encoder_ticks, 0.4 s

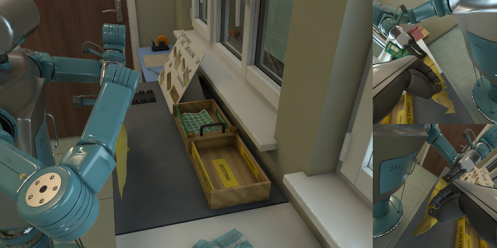R joints 103 58 -69 125 125 -76 -15, 345 -139 283, -21 0 -98, 1 100 0, 0, tips 15 43 122, 21 55 124, 4 56 123. L joints 79 21 -41 120 100 -97 7, 346 31 283, -21 0 -98, 1 100 0, 0, tips 15 -42 122, 20 -56 124, 4 -54 124. Torso joints 211. Base. Camera 393 -878 735, 19 84 -51, 97 -24 -2
3222,2704,1265,3470,3471,1188,1874,0,15,43,122,21,55,124,4,56,123,2952,2292,1579,3415,3184,944,2131,0,15,-42,122,20,-56,124,4,-54,124,211,0,0,2048

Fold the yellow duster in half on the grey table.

3221,2734,1248,3528,3495,1217,1899,0,16,50,119,21,49,122,4,55,123,2924,2299,1577,3474,3196,961,2187,0,17,-51,119,20,-49,122,4,-53,123,211,0,0,2048
